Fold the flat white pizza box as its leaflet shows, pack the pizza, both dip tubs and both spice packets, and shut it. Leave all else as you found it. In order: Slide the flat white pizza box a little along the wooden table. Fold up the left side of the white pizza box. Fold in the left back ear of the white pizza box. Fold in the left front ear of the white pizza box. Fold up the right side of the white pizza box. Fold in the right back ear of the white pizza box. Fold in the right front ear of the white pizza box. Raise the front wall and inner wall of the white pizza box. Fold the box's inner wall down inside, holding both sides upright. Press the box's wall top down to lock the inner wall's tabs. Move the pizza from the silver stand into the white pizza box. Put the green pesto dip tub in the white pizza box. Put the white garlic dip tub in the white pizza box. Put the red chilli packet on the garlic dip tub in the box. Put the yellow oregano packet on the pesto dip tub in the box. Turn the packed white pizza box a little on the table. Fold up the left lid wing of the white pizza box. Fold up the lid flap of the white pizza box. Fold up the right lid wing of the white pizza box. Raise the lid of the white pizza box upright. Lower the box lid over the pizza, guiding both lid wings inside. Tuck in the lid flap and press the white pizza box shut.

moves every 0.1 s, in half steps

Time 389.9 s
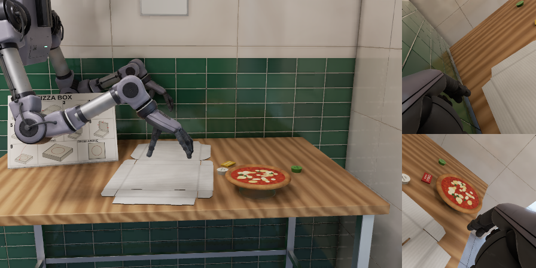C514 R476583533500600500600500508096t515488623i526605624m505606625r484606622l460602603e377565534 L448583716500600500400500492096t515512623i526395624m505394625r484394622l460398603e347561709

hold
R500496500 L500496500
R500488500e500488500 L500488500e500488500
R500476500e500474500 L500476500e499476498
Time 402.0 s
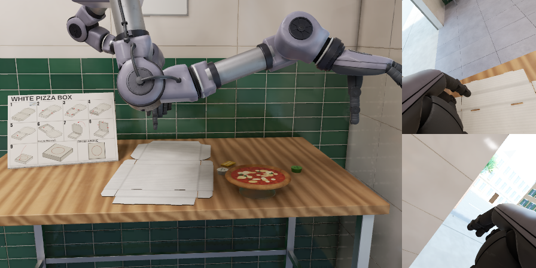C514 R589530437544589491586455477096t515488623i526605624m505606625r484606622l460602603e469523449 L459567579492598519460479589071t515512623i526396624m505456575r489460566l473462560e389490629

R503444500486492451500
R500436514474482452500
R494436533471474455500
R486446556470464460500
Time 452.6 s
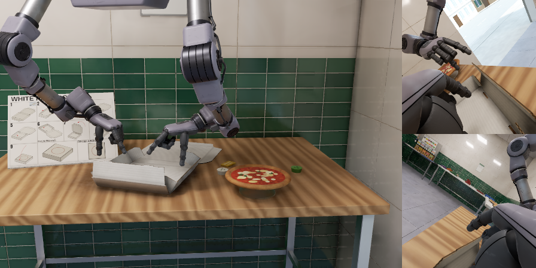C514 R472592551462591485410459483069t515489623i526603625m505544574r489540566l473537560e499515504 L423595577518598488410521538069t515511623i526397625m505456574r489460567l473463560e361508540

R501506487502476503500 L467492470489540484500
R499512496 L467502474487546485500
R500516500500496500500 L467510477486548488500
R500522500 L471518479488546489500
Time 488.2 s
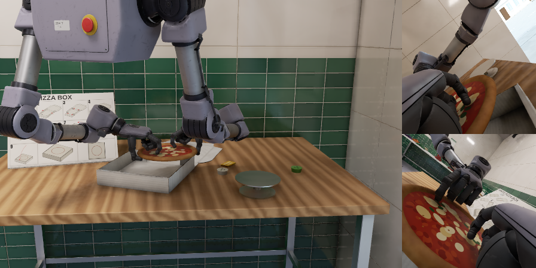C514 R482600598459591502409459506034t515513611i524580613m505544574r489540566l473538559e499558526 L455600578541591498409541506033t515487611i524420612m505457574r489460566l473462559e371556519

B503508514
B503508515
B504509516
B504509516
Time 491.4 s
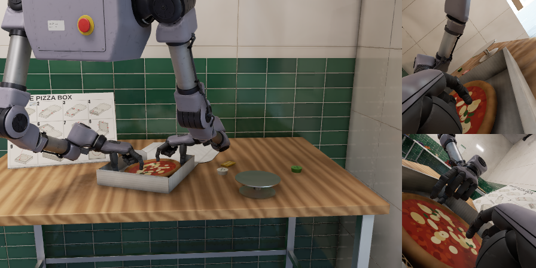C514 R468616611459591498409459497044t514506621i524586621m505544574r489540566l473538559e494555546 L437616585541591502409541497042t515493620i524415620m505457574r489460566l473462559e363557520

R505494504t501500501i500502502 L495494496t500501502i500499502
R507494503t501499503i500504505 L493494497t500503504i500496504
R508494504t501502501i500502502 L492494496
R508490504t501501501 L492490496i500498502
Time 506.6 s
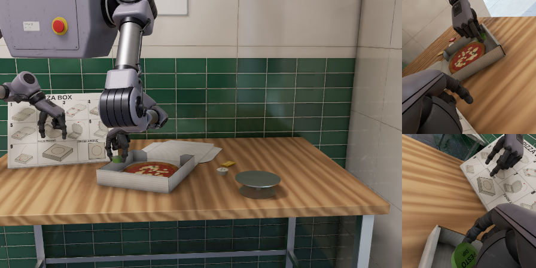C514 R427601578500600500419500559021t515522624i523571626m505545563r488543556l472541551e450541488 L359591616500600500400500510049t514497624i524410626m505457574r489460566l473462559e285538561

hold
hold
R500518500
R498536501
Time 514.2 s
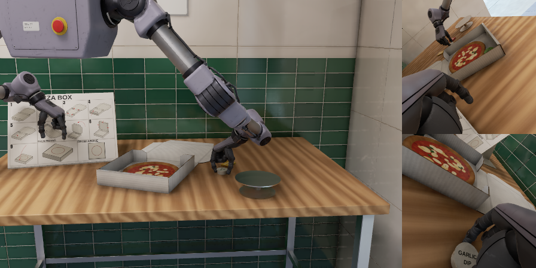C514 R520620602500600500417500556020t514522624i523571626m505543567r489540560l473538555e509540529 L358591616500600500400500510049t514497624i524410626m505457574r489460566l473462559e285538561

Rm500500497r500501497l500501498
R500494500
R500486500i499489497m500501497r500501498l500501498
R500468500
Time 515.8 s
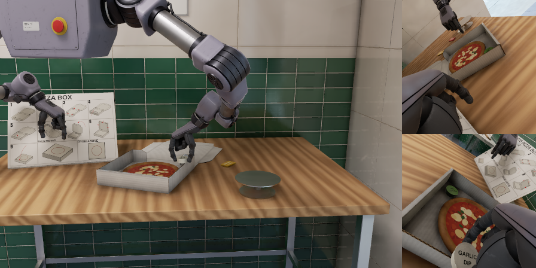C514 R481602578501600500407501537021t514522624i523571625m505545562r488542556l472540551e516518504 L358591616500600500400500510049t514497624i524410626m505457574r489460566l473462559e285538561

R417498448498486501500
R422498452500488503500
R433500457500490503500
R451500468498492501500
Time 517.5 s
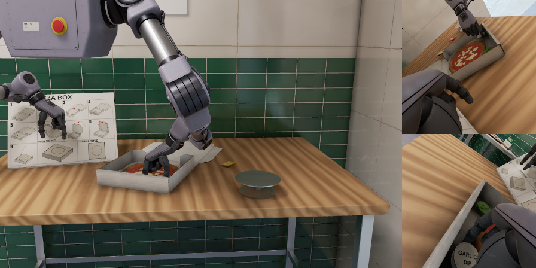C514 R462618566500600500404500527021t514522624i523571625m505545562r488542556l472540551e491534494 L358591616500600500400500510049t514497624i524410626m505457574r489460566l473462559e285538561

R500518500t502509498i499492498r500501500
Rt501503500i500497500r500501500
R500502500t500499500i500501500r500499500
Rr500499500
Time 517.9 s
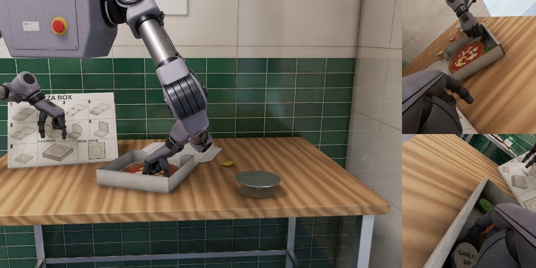C514 R462620567500600500404500527024t514520624i523572626m505545562r488542556l472540551e489535494 L358591616500600500400500510049t514497624i524410626m505457574r489460566l473462559e285538561

Rt500499500
Rt500499500i500501500
Rt500497500i500503500
Rt500495500i500505500m500499503r500499503l500499502
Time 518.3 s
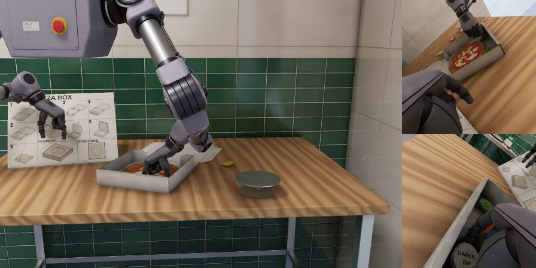C514 R462620566500600500404500527027t514518624i523574626m505545563r488542556l472540551e489535494 L358591616500600500400500510049t514497624i524410626m505457574r489460566l473462559e285538561

Rt500496500m500498507r500499505l500499504
Ri500502500m500498507r500499507l501498505
Rt501500500m500499507r500499506l500499505
Rm500500505r500499505l500499504
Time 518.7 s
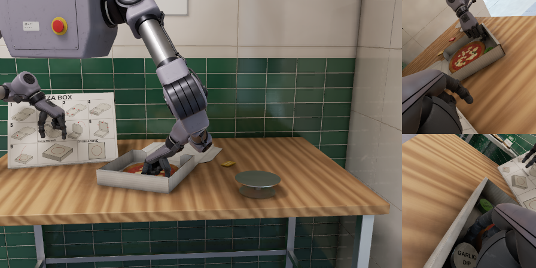C514 R462620566500600500404500527030t515515624i523577626m505543571r489540564l473538557e490535494 L358591616500600500400500510049t514497624i524410626m505457574r489460566l473462559e285538561

hold
Rm500501502
Rl500500501
R500498500
R501490502
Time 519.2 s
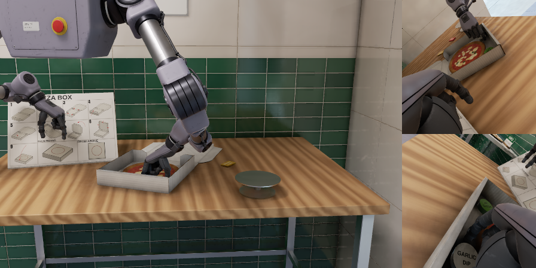C514 R462619567500600500404500527030t515515624i523577626m505544574r489540566l473537559e490535494 L358591616500600500400500510049t514497624i524410626m505457574r489460566l473462559e285538561

R501478502
R501458502
R505442504498502501500t500498500i500502500
R522436507498506501500
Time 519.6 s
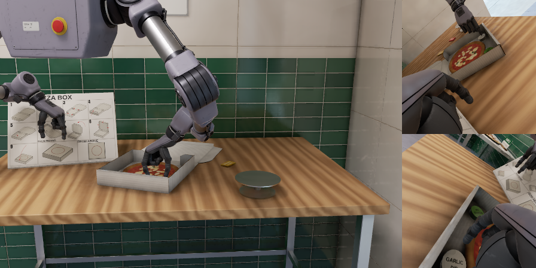C514 R463609567500600499404500528031t515515624i523578626m505544574r489540566l473537559e497530493 L358591616500600500400500510049t514497624i524410626m505457574r489460566l473462559e285538561

R538442512500512500500
R561462521501520502500
R580482527501526502500
R596496533500530500500
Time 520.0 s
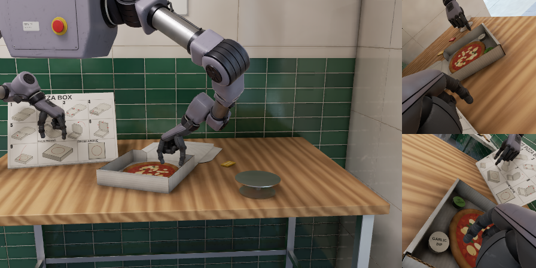C514 R478601572499600499410500543033t515514624i523579626m505544574r489540566l473537559e515514499 L358591616500600500400500510049t514497624i524410626m505457574r489460566l473462559e285538561

R599502533500532500500
R602504534502534499500
R606506533500534497500
R603506533500532497500
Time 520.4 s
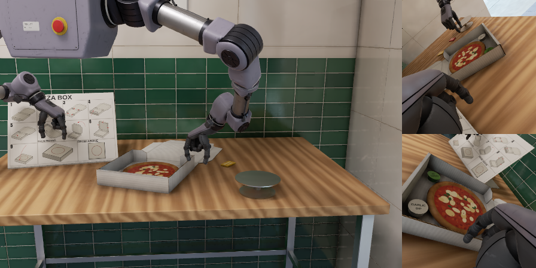C514 R497602578499600499421500561033t515514624i523579626m505544574r489540566l473537559e524505505 L358591616500600500400500510049t514497624i524410626m505457574r489460566l473462559e285538561

R605506534500534497500
R603504535500534497500 L500498500
R605504534500534497500
R602504534502534499500
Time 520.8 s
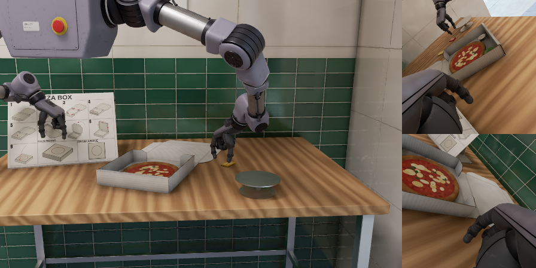C514 R522602587499600499442500581033t515514624i523579626m505544574r489540566l473537559e526505509 L358591616500600500400500510049t514497624i524410626m505457574r489460566l473462559e285538561

R603504535502534499500
R595504531500530497500
R586504528500528497500
R563504520500522497500
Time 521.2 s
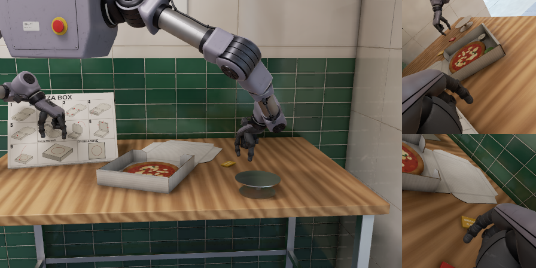C514 R540603593499600500459500591033t515514624i523579626m505544574r489540566l473537559e524512512 L358591616500600500400500510049t514497624i524410626m505457574r489460566l473462559e285538561

R538504512499512498500
R519502506500506500500
hold
hold
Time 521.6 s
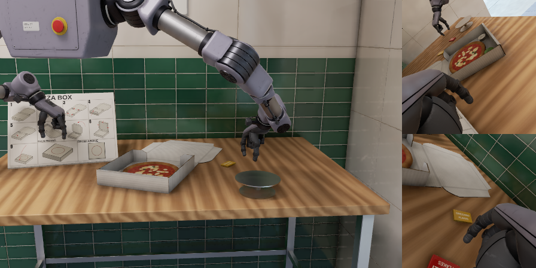C514 R545603595499600500464500593033t515514624i523579626m505544574r489540566l473537559e524515514 L358591616500600500400500510049t514497624i524410626m505457574r489460566l473462559e285538561

hold
R498514501
R498530501500502500500
R498548501502504499500
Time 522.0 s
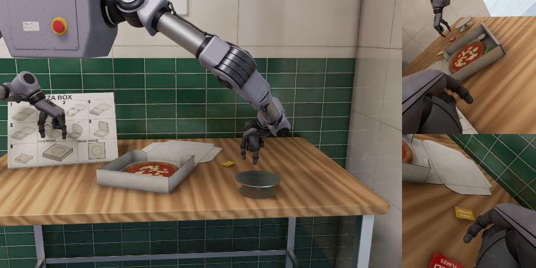C514 R545606595499600500465500594033t515514624i523579626m505544574r489540566l473537560e522519515 L358591616500600500400500510049t514497624i524410626m505457574r489460566l473462559e285538561

R498558501500504497500
R496556501
R497548500
R500534500
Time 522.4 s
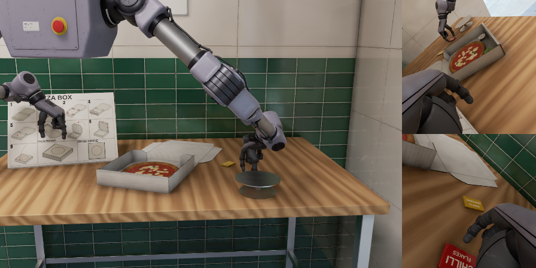C514 R544619595500600500467500594033t515514624i523579626m505544574r489540566l473537560e515530518 L358591616500600500400500510049t514497624i524410626m505457574r489460566l473462559e285538561

R500520500
R500510500
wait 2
Rt500504500i500497500
Rt499508500i499493500
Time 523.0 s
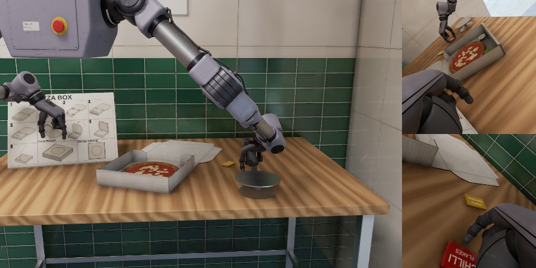C514 R544620595500600500466500594033t515513624i523579625m505544574r489540566l473537559e514532520 L358591616500600500400500510049t514497624i524410626m505457574r489460566l473462559e285538561

Rt500511500i499490500
Rt500512500i499488500
Rt500511500i499488500
Rt500502499i500497499
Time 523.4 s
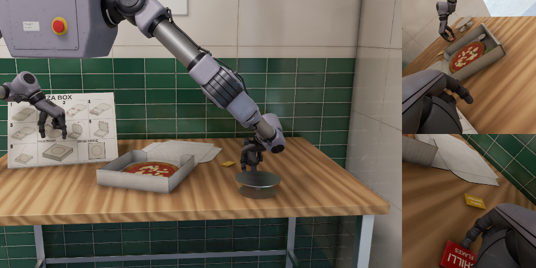C514 R544620595500600500466500594020t515522625i522570626m505544574r489540566l473537560e514532520 L359591616500600500400500510049t514497624i524410626m505457574r489460566l473462559e285538561

Rt501506498i500494498m500500498r500501499l500500499
Rt501510497i499491497m500500497r500500497l500500497
Rm500500497
Rt501509499m500500497r500500497l500500497
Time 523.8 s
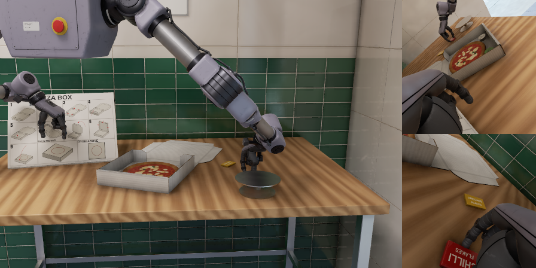C514 R544620595500600500467500594018t514523624i522569625m505544571r489540563l473537557e514533520 L359591616500600500400500510049t514497624i524410626m505457574r489460566l473462559e285538561

Rm500500497r500500497l500500498
hold
Rm500500497r500500497l500500498
R499502498
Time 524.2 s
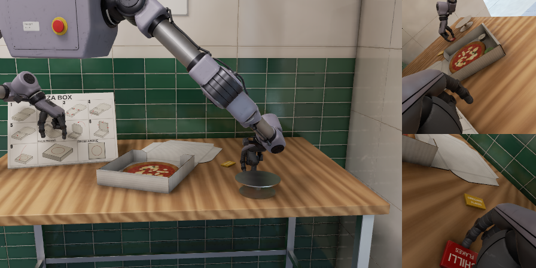C514 R544620595501600500467500594018t514524624i522569625m505544568r489540560l473537555e514532520 L359591616500600500400500510049t514497624i524410626m505457574r489460566l473462559e285538561

R500494497m500500497r500501497l500501498
R500478497
R502454499i499491498m500500497r500501498l500501498
R495438496
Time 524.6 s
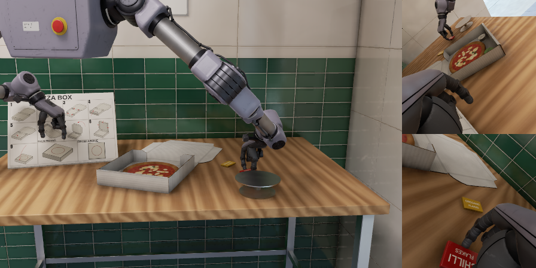C514 R544615595501600500467500594018t514523624i522569625m505544565r488541557l473538553e517528517 L358591616500600500400500510049t514497624i524410626m505457574r489460566l473462559e285538561

R481434494500496500500
R458444488501488502500t502509498m500501499r500502499l500501499
R433464481501482502500
R413480473500476500500
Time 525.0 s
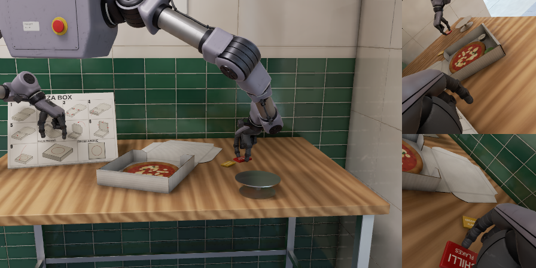C514 R536603592501600500459500591018t514523624i522568625m505545563r488543556l472539551e524510511 L358591616500600500400500510049t514497624i524410626m505457574r489460566l473462559e285538561

R405492469498472501500
R401498470500472503500
R398500469501472502500
R399498468501472502500
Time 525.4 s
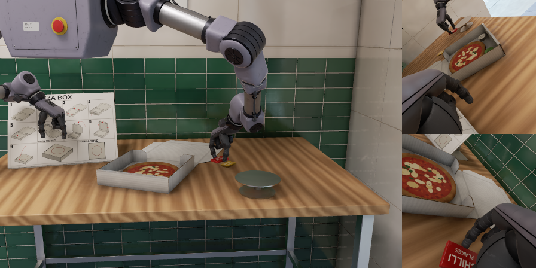C514 R514602586501600500441500581019t514523624i522568625m505545563r488543556l472539551e526503508 L358591616500600500400500510049t514497624i524410626m505457574r489460566l473462559e285538561

R398498466498472501500
R402500468498472501500
R399498468500470503500
R399498468500472503500
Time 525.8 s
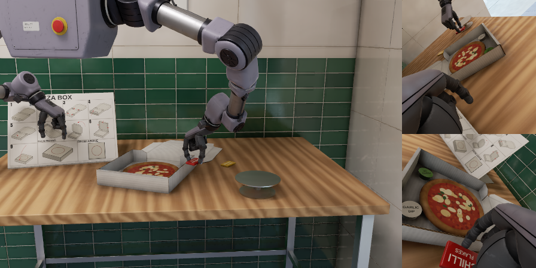C514 R492602578501600500425500566019t514523624i522568625m505545563r488543556l472539551e522505503 L358591616500600500400500510049t514497624i524410626m505457574r489460566l473462559e285538561

R398498469498472501500
R403500473498472501500
R411500474498474501500
R428500477498480501500
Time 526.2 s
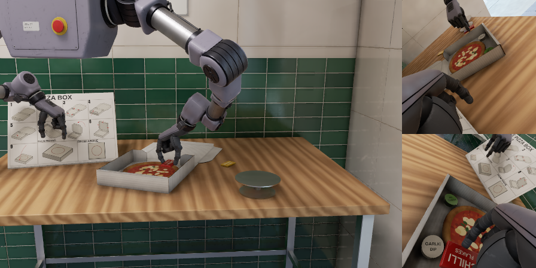C514 R470602572501600500413500550019t515523624i522568625m505545563r488543556l472539551e512516496 L358591616500600500400500510049t514497624i524410626m505457574r489460566l473462559e285538561

R452500484498486501500
R473500492498492501500
R489500498
hold
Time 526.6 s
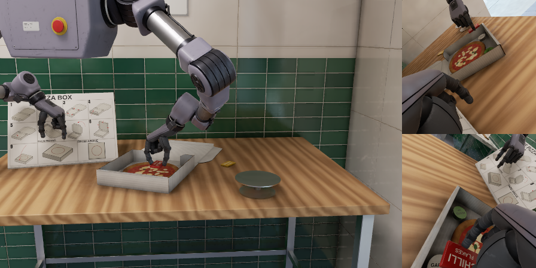C514 R463602570501600500410501544019t514523624i522568625m505545563r488543556l472539551e506520493 L358591616500600500400500510049t514497624i524410626m505457574r489460566l473462559e285538561

hold
hold
hold
R500522500
R500544500
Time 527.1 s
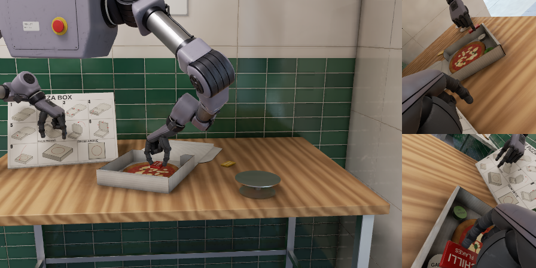C514 R463603570500600500410500544019t514523624i522568625m505545563r488543556l472539551e504522493 L359591616500600500400500510049t514497624i524410626m505457574r489460566l473462559e285538561

R497556500
R500556500
R502542499
R500524500t502507499i499493499l500501500
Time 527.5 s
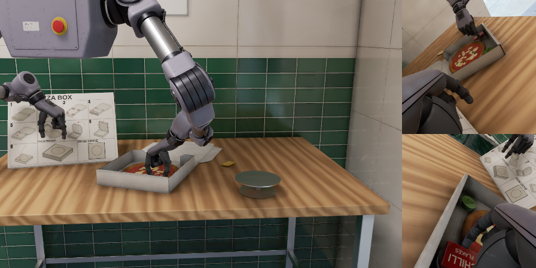C514 R463615570500600500410500544019t514523624i522568625m505545563r488543556l472539551e494531492 L358591616500600500400500510049t514497624i524410626m505457574r489460566l473462559e285538561

R500510500t501502500i500498500
Rt500499500i500500499l500499500
Ri500501500l500499500
Rt500499500
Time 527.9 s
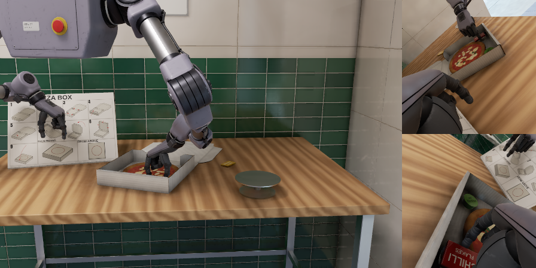C514 R463616569500600500410500544021t515521624i523570625m505545563r488543556l472539551e492532492 L358591616500600500400500510049t514497624i524410626m505457574r489460566l473462559e285538561

Rt500499500i500501500
Rt500497500i500503500
hold
Rm500499503r500499502l500500502
Rm500499507r500499505l500499504
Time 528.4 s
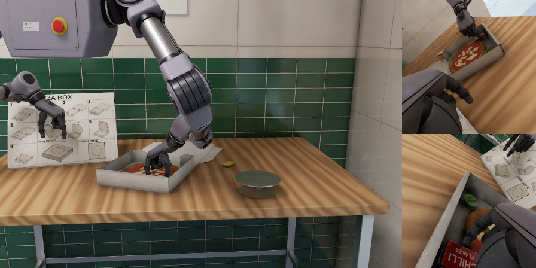C514 R463616569500600500410500544025t515519624i523573625m505544565r488543557l473539552e492532492 L358591616500600500400500510049t514497624i524410626m505457574r489460566l473462559e285538561

Ri500501500m500498507r500499505l500499506
Rm500500506r500499505
Rm500500505r500499505l500499504
Rr500499504
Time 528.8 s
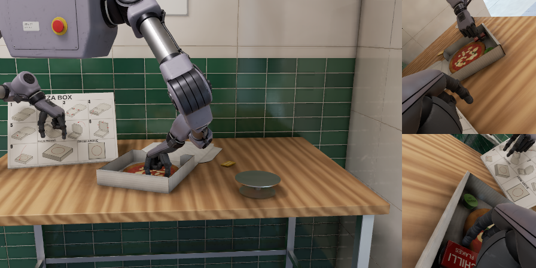C514 R463616569500600500410500544025t515518624i523574626m505543573r489541564l473538558e492532492 L358591616500600500400500510049t514497624i524410626m505457574r489460566l473462559e285538561

Rr500499503
Rl500500501
hold
R503500500
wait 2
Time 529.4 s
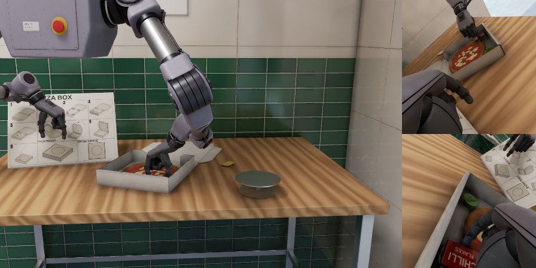C514 R463616570500600500410500544025t515518624i523574626m505543574r489540566l473537559e493532492 L358591616500600500400500510049t514497624i524410626m505457574r489460566l473462559e285538561

hold
R500490500500498500500
R500478500
R503462500
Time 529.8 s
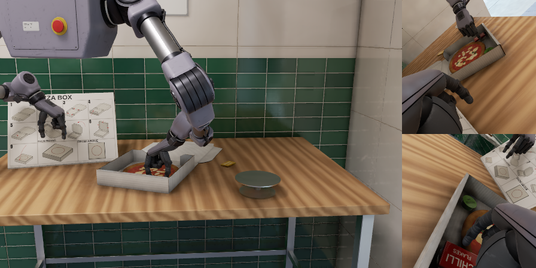C514 R463613570500600500410500543025t515518624i523574626m505543574r489540566l473537559e495530492 L358591616500600500400500510049t514497624i524410626m505457574r489460566l473462559e285538561

R505450504t500498500i500502500
R519448516500502500500t500495500i500505500
R535456532501506502500
R553472548501508502500
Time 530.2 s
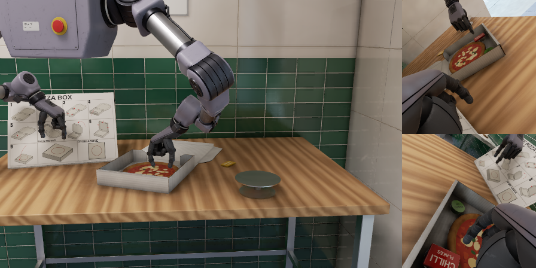C514 R467603573500600500411500545031t515515624i523578626m505543574r489540566l473537559e507522496 L358591616500600500400500510049t514497624i524410626m505457574r489460566l473462559e285538561

R567490561500510500500
R574500568500512500500i500501500
R575502569502512499500
R575502569502512499500
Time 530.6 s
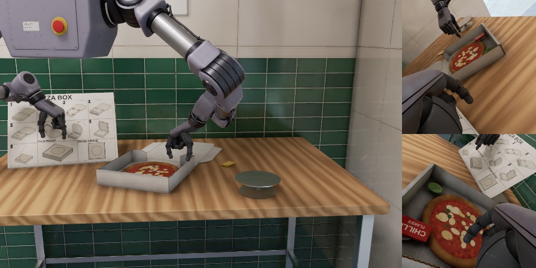C514 R481602585499600500414500551033t514514624i523579626m505543574r489540566l473537559e513523505 L358591616500600500400500510049t514497624i524410626m505457574r489460566l473462559e285538561

R577502568500512497500
R574504568500512497500
R577504571500512500500
R575502569500512500500
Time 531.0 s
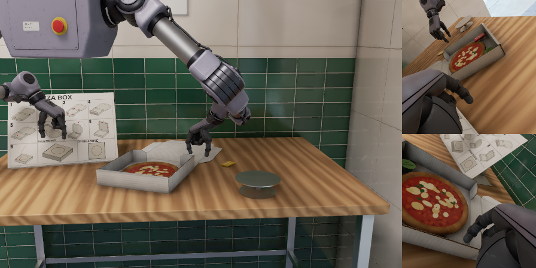C514 R500602602499600500420499560033t514513624i523579625m505543574r489540566l473537559e514530516 L358591616500600500400500510049t514497624i524410626m505457574r489460566l473462559e285538561

R575502569500512497500
R575502569500512497500 L500502500498502501500
R574502568500510497500
R568502562500510497500
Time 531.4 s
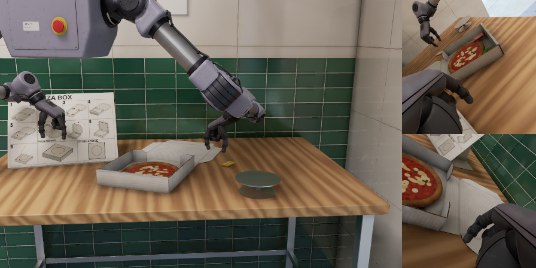C514 R515602616499600500425499566033t514513624i523579625m505543574r489540566l473537559e514537532 L358591616500600500401500511049t514497624i524410626m505457574r489460566l473462559e285538561

R561502555500510500500
R546502541499508498500
R528502527500504497500
R514502512
